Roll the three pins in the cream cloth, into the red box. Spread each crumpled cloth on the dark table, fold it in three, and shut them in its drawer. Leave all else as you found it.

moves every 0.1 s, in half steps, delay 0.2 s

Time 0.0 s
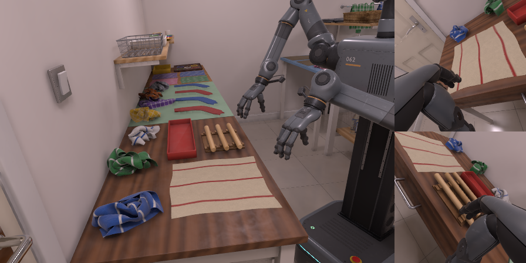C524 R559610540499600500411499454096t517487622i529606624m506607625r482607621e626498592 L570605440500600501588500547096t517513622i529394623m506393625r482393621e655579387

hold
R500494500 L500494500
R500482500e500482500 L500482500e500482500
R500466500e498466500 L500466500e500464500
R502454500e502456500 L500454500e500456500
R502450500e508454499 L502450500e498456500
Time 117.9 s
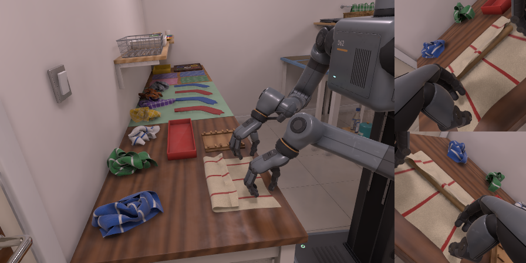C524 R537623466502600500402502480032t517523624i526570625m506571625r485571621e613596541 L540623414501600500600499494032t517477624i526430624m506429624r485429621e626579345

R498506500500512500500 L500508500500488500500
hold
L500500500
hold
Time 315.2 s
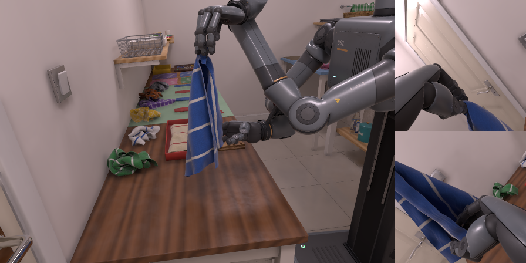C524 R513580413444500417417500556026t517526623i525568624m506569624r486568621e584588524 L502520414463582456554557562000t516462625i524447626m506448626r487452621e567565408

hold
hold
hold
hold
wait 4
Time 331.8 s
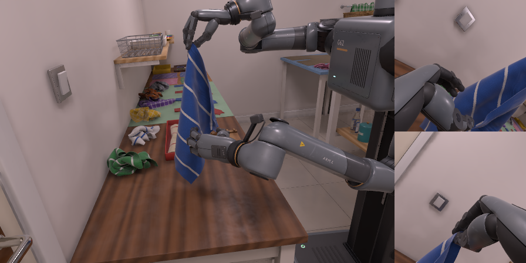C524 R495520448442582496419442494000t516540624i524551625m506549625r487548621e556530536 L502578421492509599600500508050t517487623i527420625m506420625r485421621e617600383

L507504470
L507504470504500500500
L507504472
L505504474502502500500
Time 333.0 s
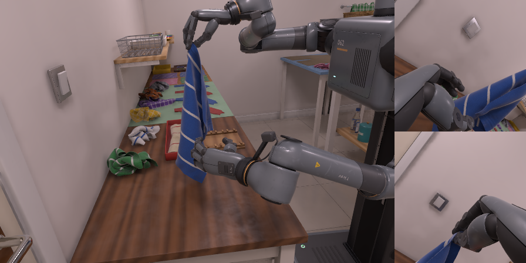C524 R495520448442582496419442494000t516540624i524551625m506549625r487548621e556530536 L505580408493503600600500507051t517487624i527420625m506420625r484420621e619600379

hold
hold
hold
hold
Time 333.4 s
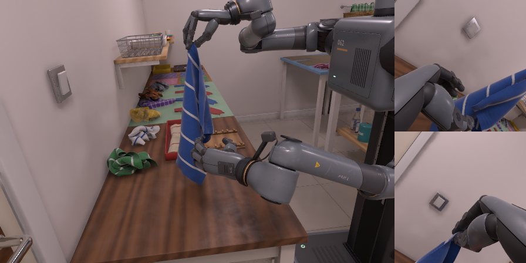C524 R495520448442582496419442494000t516540624i524551625m506549625r487548621e556530536 L505580408492503600600500508051t517487624i527420625m506420625r484420621e619600379

hold
hold
hold
hold
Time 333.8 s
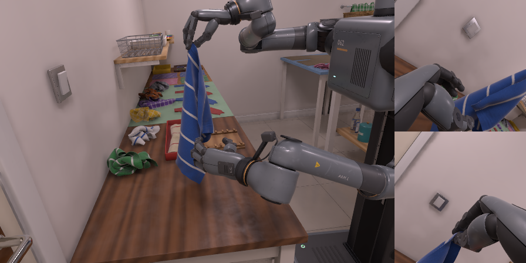C524 R495520448442582496419442494000t516540624i524551625m506549625r487548621e556530536 L505580408492503600600500508051t517487624i527420625m506420625r484420621e619600379

hold
hold
hold
hold
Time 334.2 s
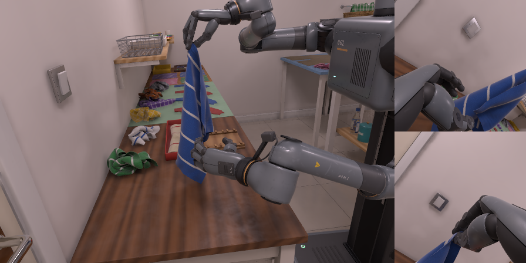C524 R495520448442582496419442494000t516540624i524551625m506549625r487548621e556530536 L505580408492503600600500508051t517487624i527420625m506420625r484420621e619600379

hold
hold
hold
hold
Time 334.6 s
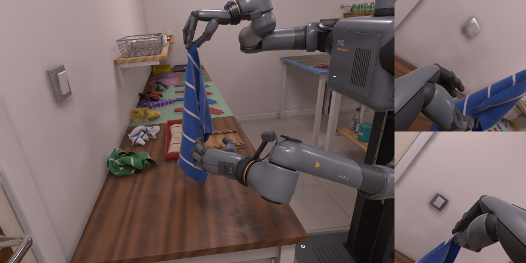C524 R495520448442582496419442494000t516540624i524551625m506549625r487548621e556530536 L505580408492503600600500508051t517487624i527420625m506420625r484420621e619600379

hold
hold
hold
hold
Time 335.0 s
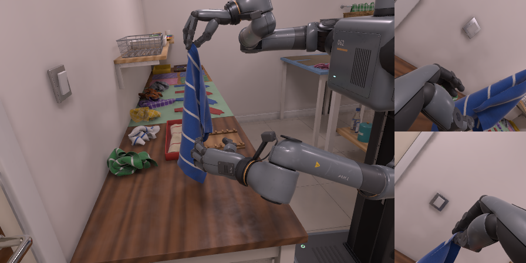C524 R495520448442582496419442494000t516540624i524551625m506549625r487548621e556530536 L505580408492503600600500508051t517487624i527420625m506420625r484420621e619600379

hold
hold
hold
hold
hold
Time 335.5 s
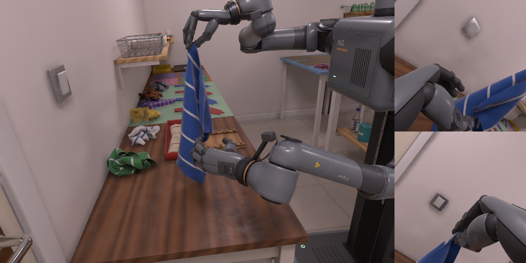C524 R495520448442582496419442494000t516540624i524551625m506549625r487548621e556530536 L505580408492503600600500508051t517487624i527420625m506420625r484420621e619600379

hold
hold
hold
L492500508t500495500i500505500m500505500r500505500
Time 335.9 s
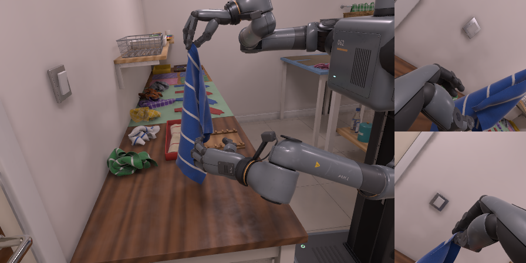C524 R495520448442582496419442494000t516540624i524551625m506549625r487548621e556530536 L505580408492503600600500508051t517487624i527420625m506420625r484420621e619600379

L483500517
L479500525t500494500i499505500m500506500r500505500
L477500529t500495500i499506500m500505500r500505500
L479500531t500495500
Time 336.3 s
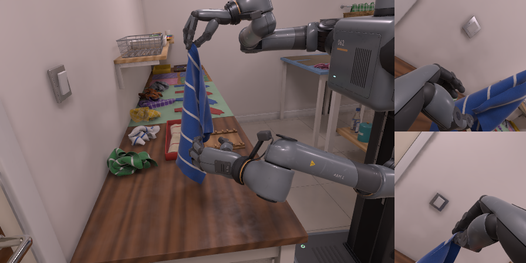C524 R495520448442582496419442494000t516540624i524551625m506549625r487548621e556530536 L502580410493503600600500507042t517483624i526424625m506424625r485424621e618600380

L480500533t500494499i500505499m500503499r500503500
L486500535t500499500i500501500m500501500
L490500536
L494500538t500501500e498500500
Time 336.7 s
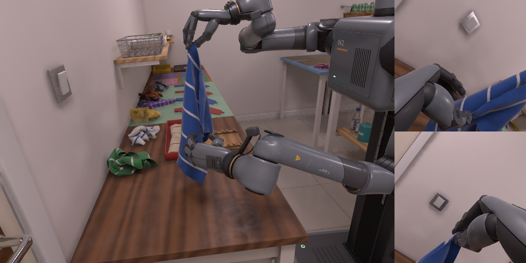C524 R495520448442582496419442494000t516540624i524551625m506549625r487548621e556530536 L498581416493503600600500507032t517477624i526430625m506429625r485428621e614599382

L498500538e501498488
L498500536e500498494
L498500534
L499498532
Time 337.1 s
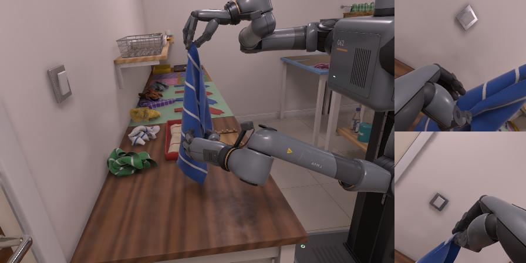C524 R495520448442582496419442494000t516540624i524551625m506549625r487548621e556530536 L497581425493504600600500507032t517477624i526429625m506429625r485429621e613599382

L499498528
L499500516
hold
hold
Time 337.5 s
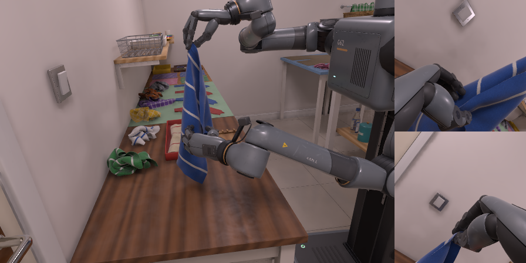C524 R495520448442582496419442494000t516540624i524551625m506549625r487548621e556529536 L496580431493504600600500507032t517477624i526429625m506429625r485429621e613599384

hold
hold
hold
hold
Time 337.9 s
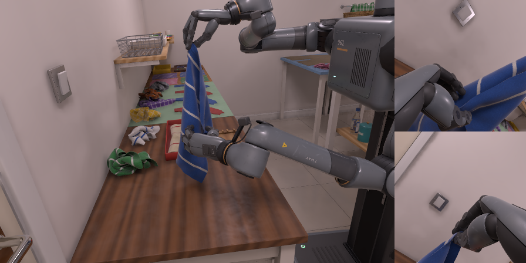C524 R495520448442582496419442494000t516540624i524551625m506549625r487548621e556530536 L496581432493504600600500507032t517477624i526429625m506429625r485429621e613600384

hold
hold
hold
hold
